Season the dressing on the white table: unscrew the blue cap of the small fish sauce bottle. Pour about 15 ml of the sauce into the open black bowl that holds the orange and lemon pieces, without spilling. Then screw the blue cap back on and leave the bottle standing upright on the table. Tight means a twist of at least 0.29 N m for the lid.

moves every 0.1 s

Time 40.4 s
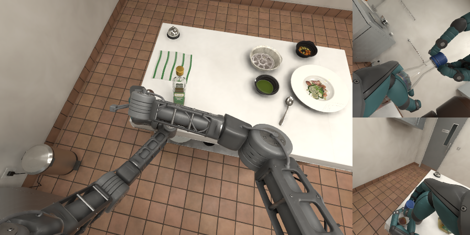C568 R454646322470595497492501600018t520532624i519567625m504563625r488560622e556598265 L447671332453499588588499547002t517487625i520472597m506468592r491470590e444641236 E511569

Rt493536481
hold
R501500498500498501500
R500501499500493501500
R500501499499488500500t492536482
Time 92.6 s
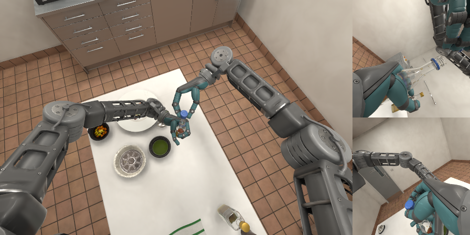C569 R507621299488547412401504515016t516531624i522565625m504560625r488558622e582591263 L510657283525492403403492476001t514487624i520471598m506470589r491470587e418604285 E511569

L500489500
hold
hold
hold
Rm500507500r500506499
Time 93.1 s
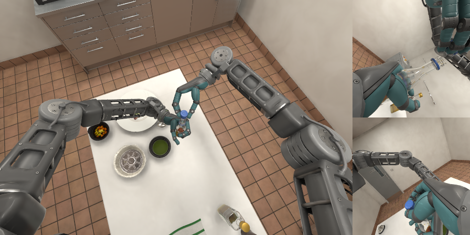C569 R507621299488547412401504515016t516531624i522565625m504560625r488558622e582591263 L510655283525492404403492476001t514487624i520471598m506470589r491470587e416602286 E511569

Rm500506499r501506499
Rm501506499r501507500 L500500500501500500500
Rm502506499r500509501
Rm502506499r500509501
Rm501507499r500509500
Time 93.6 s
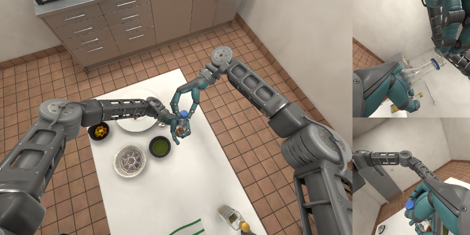C569 R507621299488547412401504515021t517531624i522565625m506570624r488571622e582591263 L510655283525493403403492475001t514487624i520471598m506470589r491470587e416602286 E511569

Rm500509500r500509500
Rm499509502r499509500
hold
hold
hold
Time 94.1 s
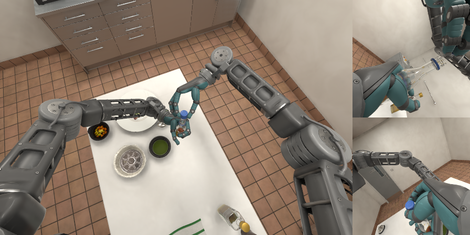C569 R507621299488547412401504515026t517531624i522565625m505580626r487581622e582591263 L510655283525493403403492475001t514487624i520471598m506470589r491470587e416602286 E511569

R500501499502500501500
R499501497504500501500
R499501495506500501500e511498496
R499501495507500501500e513496495
R500502495508501502500
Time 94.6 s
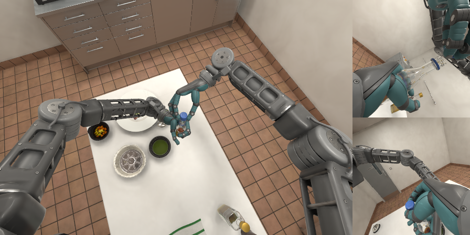C569 R506622297488554417401501515026t517531624i522565625m505580626r487581622e586590262 L510655283525493403403492475001t514487624i520471598m506470589r491470587e416602286 E511569

R499503495508501502500
R500504495507500502500
R499505497505500501500
R500506498
R500505499
